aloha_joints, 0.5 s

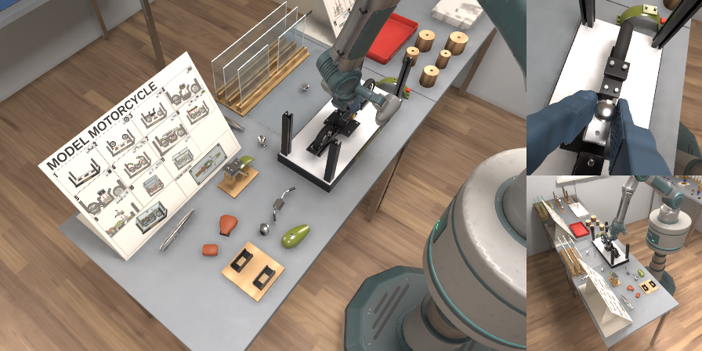R joints 3 48 116 -68 32 -29, 500 -147 867, 0 -50 -87, -100 0 0, 21. Torso joints 267. Base. Camera 192 595 1706, 36 -42 -83, -78 -62 -2
[0.052, 0.840, 2.030, -1.180, 0.565, -0.512, 0.23, 0.267, 0.000, 0.000, 0.000]

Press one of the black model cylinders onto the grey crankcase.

[0.052, 0.861, 2.020, -1.194, 0.562, -0.495, 0.12, 0.266, 0.000, 0.000, 0.000]
